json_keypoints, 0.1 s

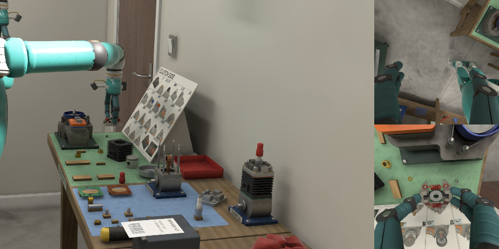R 563 -2 93, 1 1 -100, 35 94 2, 56, tips 0 -39 145, 12 35 146, -12 35 147. L 309 407 303, 0 0 -100, 0 -100 0, 126, tips 0 75 145, 12 -74 147, -12 -74 147. Base. Camera -516 -1712 544, 63 75 -22, 77 -63 6
{"right": {"points": [561.4, -3.4, 212.9, 549.6, -37.5, 92.2, 576.1, 34.1, 93.6], "thumb": [0.0, -38.8, 145.2], "index": [11.5, 34.6, 146.4], "middle": [-11.5, 34.9, 146.7]}, "left": {"points": [308.5, 406.8, 423.2, 308.6, 333.8, 303.1, 308.6, 479.9, 303.2], "thumb": [0.0, 75.1, 145.4], "index": [11.5, -74.1, 146.5], "middle": [-11.5, -74.1, 146.5]}, "base": [0.0, 0.0, 0.000]}

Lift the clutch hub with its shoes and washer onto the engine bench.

{"right": {"points": [574.8, -18.0, 177.9, 566.3, -45.3, 57.4, 587.6, 12.2, 58.4], "thumb": [0.0, -16.2, 140.3], "index": [11.5, 16.6, 142.9], "middle": [-11.5, 17.0, 143.2]}, "left": {"points": [308.4, 406.8, 423.1, 308.4, 333.9, 303.1, 308.4, 480.0, 303.2]}, "base": [-0.1, 0.0, 0.000]}
